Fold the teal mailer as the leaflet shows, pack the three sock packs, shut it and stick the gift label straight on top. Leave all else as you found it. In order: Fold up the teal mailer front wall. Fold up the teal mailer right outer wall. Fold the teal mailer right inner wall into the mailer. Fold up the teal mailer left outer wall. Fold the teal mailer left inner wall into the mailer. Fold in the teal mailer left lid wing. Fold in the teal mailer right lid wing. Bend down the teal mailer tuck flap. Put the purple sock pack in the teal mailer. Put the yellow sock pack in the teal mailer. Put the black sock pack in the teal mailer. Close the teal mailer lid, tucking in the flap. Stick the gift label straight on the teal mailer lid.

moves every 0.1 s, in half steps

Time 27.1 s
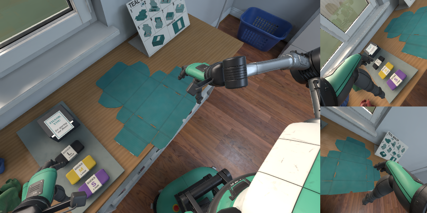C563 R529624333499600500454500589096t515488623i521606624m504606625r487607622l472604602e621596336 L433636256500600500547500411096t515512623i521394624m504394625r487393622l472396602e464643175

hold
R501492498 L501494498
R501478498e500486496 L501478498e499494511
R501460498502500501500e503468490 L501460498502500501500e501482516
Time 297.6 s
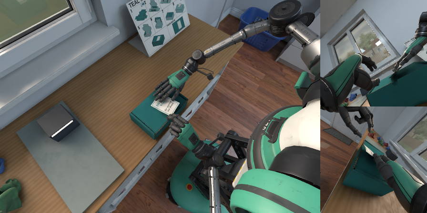C563 R519680360477596482425471441030t557603574i527643597m504654602r482645598l460622585e616595391 L515661316433541561531591472030t515475624i524430625m507431625r490460566l479461560e544648196

R499496497495500506500t500500501 L519506511495500496500t500496500i500502500m499502500r500500499l500500499
R500496496494500508500 L529508518495500493500t500499500r499500500l501500500
R501496494493500510500 L530508521495498493500t500498500i500501500l501500500e522514519
R501494494493500510500t498501500 L530508521494498495500t500492498i500504499m500504498r500499498l500500498
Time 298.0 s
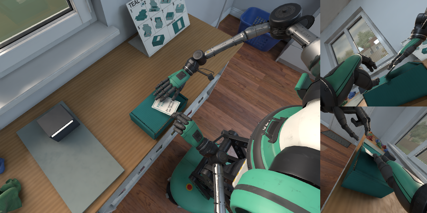C563 R519679359472593478427464442030t557603575i527643597m504654602r482645598l460622585e619598391 L520663319434546560534589469026t515473624i524432625m506433625r490460566l479461559e549650199

R498494495493500510500t499500500 L530508521494500495500t499500500i500499500m501500500r500500501l499500500
R498494495493502510500 L530508521495500493500t500495499i500503499m500503499r500500499l500500499
R498496495491502509500 L528508520495500493500t501491498i499505499m500505499r500500497l501499498
R500496496494500508500t499500500 L522506515494500495500t500501501i500499501m500499501r500500501l501500501
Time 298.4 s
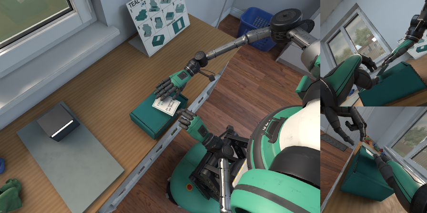C563 R518678357466590473429456444030t556603575i527643597m504654602r482645598l460622585e622603390 L526665323436551557538586466017t515468623i523435624m506436624r490460564l479461558e554653203

L513502506497500496500t500497500i500501500m500501500r500499500l501500500
Rt498501500 L502500501t499508502i501497501m500496502r500500502l500500502
Rt501500500 Lr500500501l500500501
L498500499i500499501
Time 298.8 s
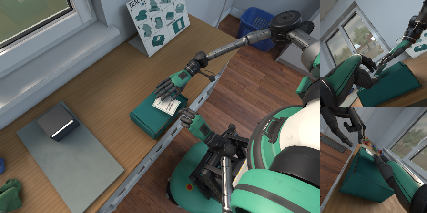C563 R518677357464589472430454445030t555604575i527643597m504654602r482645598l460622585e623604390 L528665324437553556540585465021t515470624i524434625m506435625r490460565l479461559e555653204

Rt499501499 Lm500499500
Rt499501499
hold
L500498500
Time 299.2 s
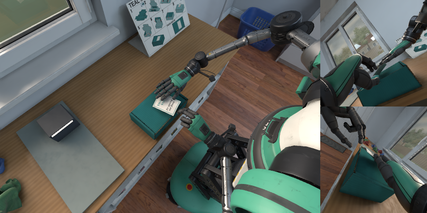C563 R518677357464589472430454445029t555604574i527643597m504654602r482645598l460622585e623604390 L528665324437553557540585465024t515472624i524434626m506434625r490460566l479461560e555653204

hold
hold
hold
hold
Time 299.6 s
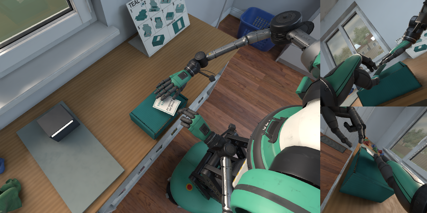C563 R518677357464589472430454445029t555604574i527643597m504654602r482645598l460622585e623604390 L528665324437553557540585465024t515473624i524434626m506434625r490460566l479461560e555653204

Rt500499501 L502498501501498498500
L503494508509490491500
L504490515517484484500
Rt499500500 L501490521524480483500
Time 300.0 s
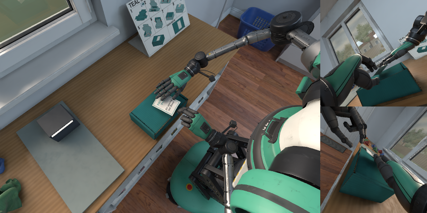C563 R518677357464589472430454445030t555604575i527643597m504654602r482645598l460622585e623604390 L528665325437553556545584470024t515473624i524434626m506434625r490460566l479461560e559654207

Rt502500500 L497492521524480483500
L486496520516486490500
L479498516506494496500
Rt499500500 L477502516
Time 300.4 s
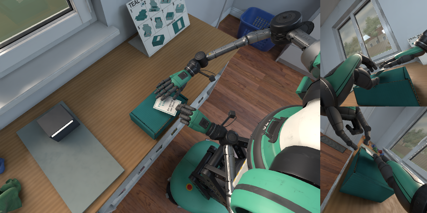C563 R518677357464589472430454445030t557603575i527643597m504654602r482645598l460622585e623604390 L526663330435552556555583487024t515473624i524434626m506434625r490460566l479461560e563657214

L477500516
L475500515
Rt499501499 L478502514e483504512
Rt498501499 L487502509
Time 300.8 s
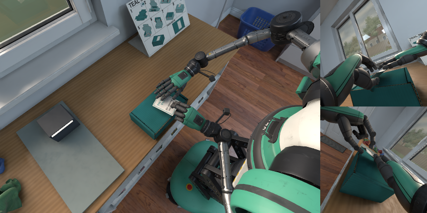C563 R518677357464589472430454445030t555604575i527643597m504654602r482645598l460622585e623604390 L521664333435552556555583487024t515473624i524434626m506434625r490460566l479461560e560657217

hold
Rt498501500
L500498500t500497500i500504500m500503500
Rt499501501 Lt500495500i500506500m500505500
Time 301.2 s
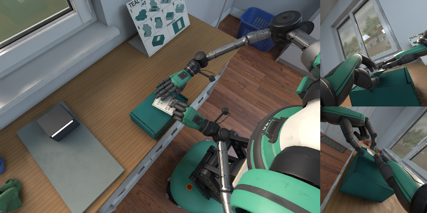C563 R518677357464589472430454445029t553605574i527643597m504654602r482645598l460622585e623604390 L520664333435552556555583487023t515472624i524434626m506434625r490460566l479461560e560658218

Rt501499500 Li500506500m500505500
Lt500496500i500506500m500505500
Lt500496500i500506500m500505500
Rt499500500 Lt500496500i500506500m500505500
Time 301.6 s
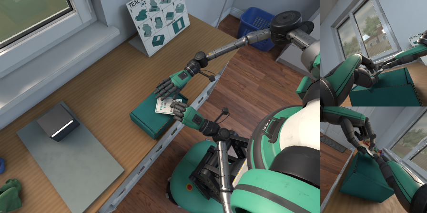C563 R518677357464589472430454445030t556603574i527643597m504654602r482645598l460622585e623604390 L520664333435552556555583487012t515467624i524441626m506440625r490460566l479461560e560658218

Lt500496500i500507500m500505500
Lt500496500i500506499m500505500
Rt501500500 Lt500496500i500504499m500505500
Lt500495500m500505500
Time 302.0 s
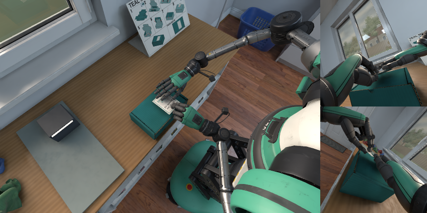C563 R518677357464589472430454445030t555604574i527643597m504654602r482645598l460622585e623604390 L520664333435552556555583487000t515463625i524449626m506446626r490460566l479461560e560658218

Rt499501500 Lt501497499i499503499m500501499
Rt499500500 Lt501491496i498507498m500503497r500500498l500500498
Lt502485493i497510496m499506495r500500497
Lt502484493l501500497
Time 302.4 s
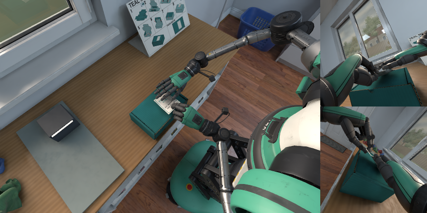C563 R518677357464589472430455445030t555604574i527643597m504654602r482645598l460622585e623604390 L520664333435552556555583487000t515461624i524450625m506448624r490460564l478461558e560658218

Lt502484494m499507497r500500497
Rt499501500 Lr500500497l501499497
Li498509497
Rt500501499 Lm500506497r500500497l500500498
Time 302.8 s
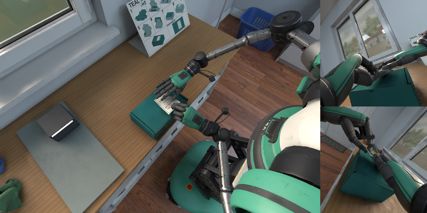C563 R518677357464589472430455445030t555604575i527643597m504654602r482645598l460622585e623604390 L520664333435552556555583487000t515460623i524450625m505448624r490460561l479460555e560658218

Rt499500499 Ll500500498
R499496502 L498496499r500499497l500500498
R493480505 L493480505
R488464512t501500499 L485462513r500499498l500499498
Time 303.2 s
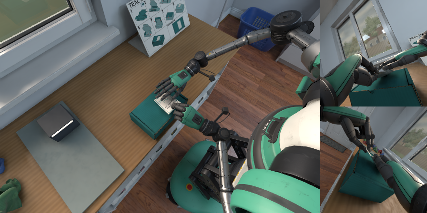C563 R518677357464589472430455445030t555603574i527643597m504654602r482645598l460622585e623603390 L520663333435552556555583487000t515461624i524451625m506449624r490460558l479460553e560658218

R484454515t502500499 L481452516
R483452516t501501499 L480450515e484504519
R481452516 L481454516r499499499l500499499e470506521
R481454517t499501500 L485460513e475504519
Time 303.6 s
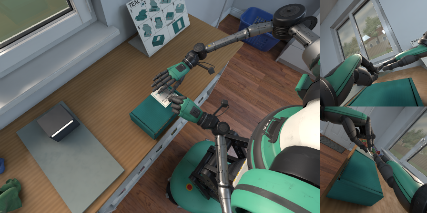C563 R515668360464589472430455445030t557603574i527643597m504654602r482645598l460622585e621598391 L516653337435552556555583487000t515461624i524451625m506449624r490459557l478459551e557658222

R489468519t495501500 L491476509
R498482519 L496490503m500505497r500498499
R502492514
R500492513t496502500
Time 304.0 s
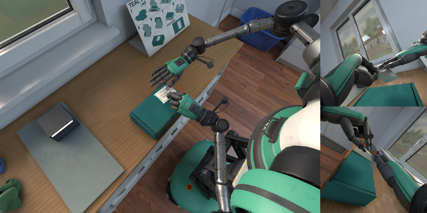C563 R513662364464589472430455444030t554604574i527643597m504654602r482645598l460622585e621595391 L515649338435552556555583487000t515461624i524451625m506448624r490457556l478458551e556659224

R501492512t497502500
R500496509t502500500 Lt501491497i498506498m499503499
R501496507t503499500
R501496507t503499500
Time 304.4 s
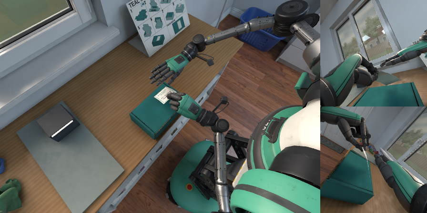C563 R513661366464589472430454445029t554605574i527643597m504654602r482645598l460622585e621595391 L515649338435552556555583487000t514461624i524452625m506448625r490457556l478458551e556659223

Lt502490497i498505498
R500498504
R501498503
R501498503t501500500
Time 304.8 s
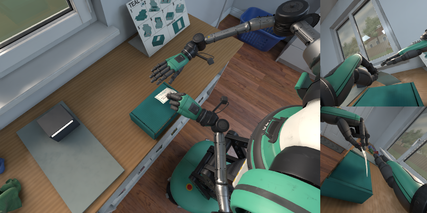C563 R513661367464589472430454445029t556604574i527643597m504654602r482645598l460622585e621595391 L515649338435552556555583487000t514461624i523452625m506447625r490457556l478458551e556659224

R501498503
hold
Rt497501500
Rt496501500
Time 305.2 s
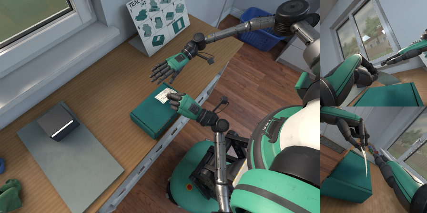C563 R513660368464589472430454445030t557604574i527643597m504654602r482645598l460622585e621595391 L515649338435552556555583487000t514461624i523452625m506447625r490457556l478458551e556659224

R504500506t497501500
R526504534t502499500 L496500503495494502500
R551506564501500498500t502499500 L490502506490486506500
R560504573507498490500 L489502510488484507500
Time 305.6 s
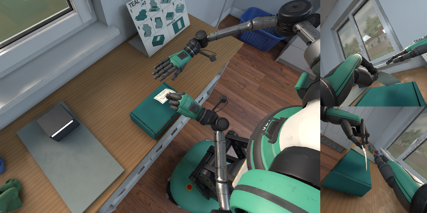C563 R516661372464589472430455445029t555604574i527643597m504654602r482645598l460622585e625595391 L514649338433552553554583487000t514461624i523452625m506447625r490457556l478458551e557659226

R555500562513494482500 L490502511488484506500
R546498547517492477500 L489502508488486506500
R541500535518492476500 L488502506488486506500
R536502526521492475500 L491502505491488505500
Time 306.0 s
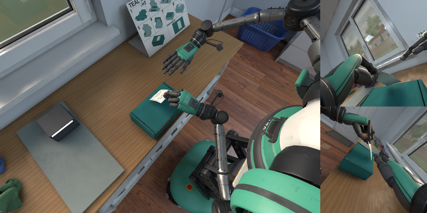C563 R528661385476595480428469438030t555604574i527643597m504654602r482645598l460622585e628589392 L511650340425553541552584486000t514461624i523452625m506447625r490457556l478458551e560659233

R532504517521492475500 L493500505493488505500
R527504508520492476500 L495502506493488505500
R520506501519492478500 L493502505494490504500
R512504499513496486500 L496500503495494502500
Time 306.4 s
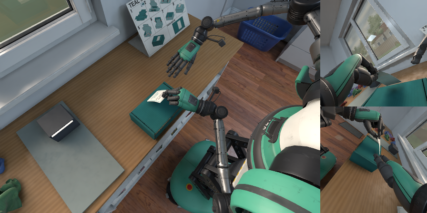C563 R535663389495600495428493431030t555604574i527643597m504654602r482645598l460622585e627582392 L509650341420552530550585486000t514461624i523452625m506447625r490457556l478458551e561659237

hold
L500498500
hold
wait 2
R498498499
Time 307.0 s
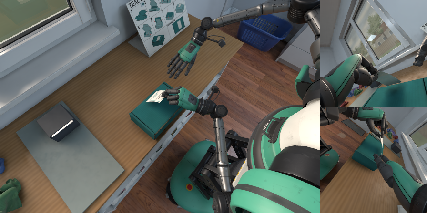C563 R536663389497600497428496430030t555604574i527643597m504654602r482645598l460622585e626581392 L509650341419552528550585485000t514461624i523452625m506447625r490457556l478458551e561659238

hold
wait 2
L504506502500502500500
L507514503500504500500
L507518503
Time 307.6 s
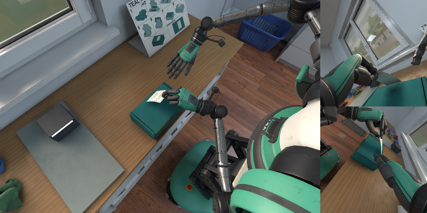C563 R536663389497600497428496430030t555604574i527643597m504654602r482645598l460622585e626581392 L510652341420552530550585484000t514461624i523452625m506447625r490457556l478458551e561659238

L504520500
L506528496
L511536492
L514540489i499503499m500504498
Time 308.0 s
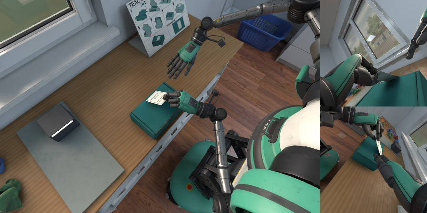C563 R536663389497600497428496430030t555604574i527643597m504654602r482645598l460622585e626581392 L511657341420552530549586484000t514461624i523452625m506447625r490457556l478458551e561659236

L516538485e496500485
L519538484
L517534484
L511522490
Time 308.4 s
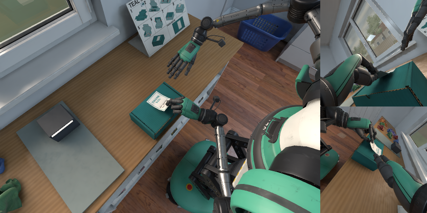C563 R536663389497600497428496430030t555604574i527643597m504654602r482645598l460622585e626581392 L515665338420552530549586484000t514461624i523451625m506447625r490457556l478458551e561659233

hold
hold
hold
L501498498500504500500
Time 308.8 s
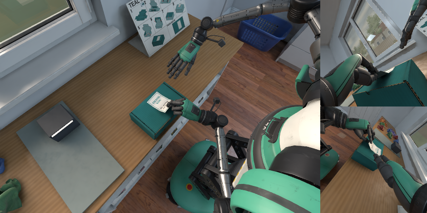C563 R536663389497600497428496430030t555604574i527643597m504654602r482645598l460622585e626581392 L515666337420552530549585484000t514461624i523451625m506447625r490457556l478458551e561659233

L502500496500508500500
L502500496500508500500
L502500496500508500500i499505498
hold
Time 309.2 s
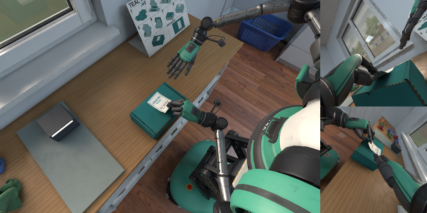C563 R536663389497600497428496430030t555604574i527643597m504654602r482645598l460622585e626581392 L515666337422552534548585481000t514460624i524451625m506448625r490457556l478458551e560659230

hold
hold
R492506476510492489500
R482512454520486481500e453484497
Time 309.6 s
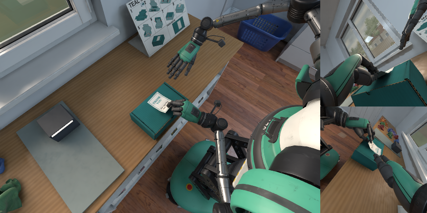C563 R536664387500600499429500429030t555604574i527643597m504654602r482645598l460622585e624580392 L516666337422552535548585481000t514460624i524451625m506448625r490457556l478458551e560659229

R477518447525484476500e436482494
R480522459524486478500e442488492
R488522479515490487500e461500494
R497526492e483512499
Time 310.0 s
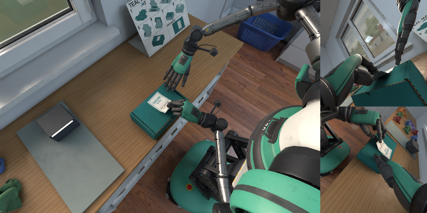C563 R532667380513598515438520424030t555604574i527643597m504654602r482645598l460622585e613578390 L515666337422552535548585481000t515460624i524451625m506448625r490457556l478458551e560659230

R502528501e497518501
R504530502
R505532503m500498502
R505536503 Lt503490496i498507497
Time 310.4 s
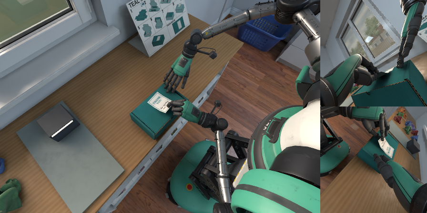C563 R532672380511598514438518424032t555604574i527643597m505658597r482646597l460622585e614582391 L516666337422552535548586481000t514460624i524451625m506448625r490457556l478458551e560659230

R504530500m499495506 Lt503488496i497508497m499505498
Rm499495506r500499501 Lt503487495i497508496m499506497
Rr500498502 Lt503486495i497509496
R501520498i500499502m499493508r500497503 Lt503485494m500506497
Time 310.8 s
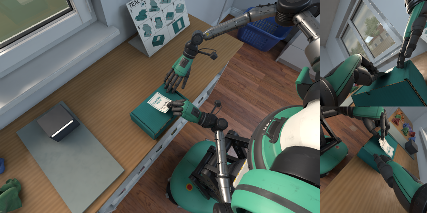C563 R533673380508599512437514424033t555604574i527644596m505659594r482647595l460622585e615584391 L516666337422552535548586481000t514460624i524451625m505448625r490457556l478458551e560659230

Rm499492509r500496504
Rm498492511 L499498502
Rm498491512r500497504 L496494505
Ri500499501m498490512r500497504 L493490505
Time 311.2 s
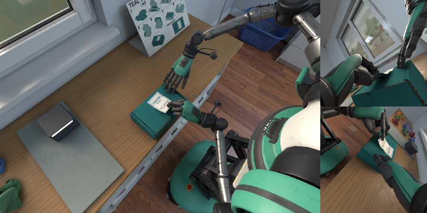C563 R532673380507599511437514423033t555604574i527644596m505659595r482646595l460622585e615584391 L515666337422552535548586481000t514460624i525451625m506448625r490457556l478458551e560659230

Rm498490512 L490488506
Rm498489513r500496505 L489486508
Ri500499501m498489513r500496505 L489486508500500500500
Rm498488514 L490486506
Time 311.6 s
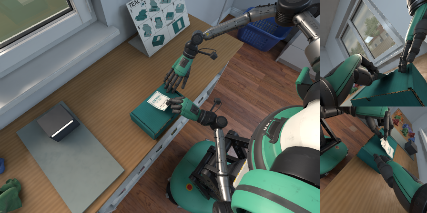C563 R532673380507599511437513423032t555604574i527644597m505658596r482646596l460622585e615584391 L514663338422552535548586481000t514460623i525451625m506448625r490457556l478458551e559659231

R504520497511500485500m498486515r500496505 L488486506
Rm498485516r500496505 L488484507
Rm498485516r500496504 L489482510t504486495i496509496
Rm498485516r500495504 L489482508
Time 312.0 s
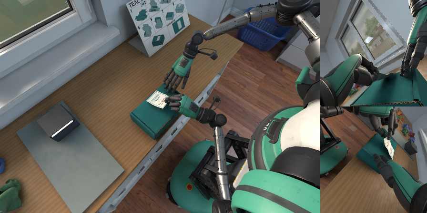C563 R532673380507599512437514423031t555604574i527643597m505657597r482645598l460622585e615584391 L512660339422552535548586481000t514460623i524451625m506448625r490457556l478458551e559660232

Rm498484517r500495504 L490482506
Rm498483517r500497504 L491484505
Rm498482518r501496505 L493484505
R504524502m498481519r501497504 L494484504
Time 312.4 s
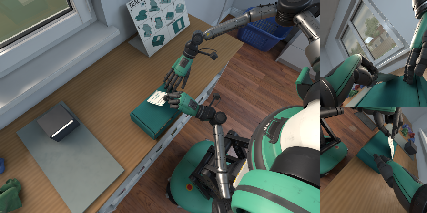C563 R532673380507599512437513423031t555604574i527643597m504656598r482644598l460622585e615584391 L511656340422552535548586481000t514460624i523451625m506448625r490457556l478458551e559660233

Ri500500499m498480519r501498502 L496484503e494500504
Rm498480519r501498502 L496484503
Ri500501499 L497482501
Rm498479519r500498501 L497484501
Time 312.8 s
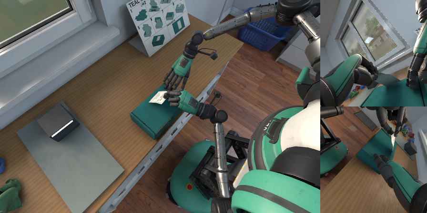C563 R532673380506599512437513423031t555604574i527643597m505656599r482644599l460622585e615584391 L511652340422552535548586481000t514460624i523451625m506448625r490457556l478458551e559660234

Rm498479520r500499501 L497490501
Rm498478520
Rm498478520r501498502
Rr500499501
